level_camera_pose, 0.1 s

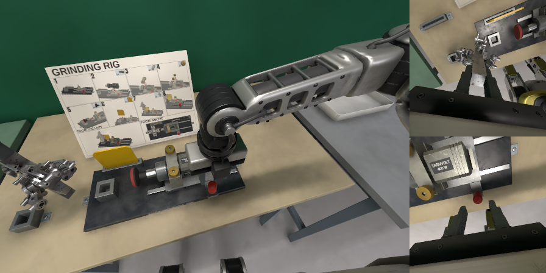R 21 367 183, 0 100 0, 97 0 26, 44. L -357 228 162, 0 100 0, 95 0 -30, 24. Base. Head -5 50. Camera 502, 0 77 64, 100 0 0
R505592296500600500597500526044 L411557290500600500595500470024 B500500500 E500500

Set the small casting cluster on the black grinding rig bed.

L422557295500600500600500506000 E501500
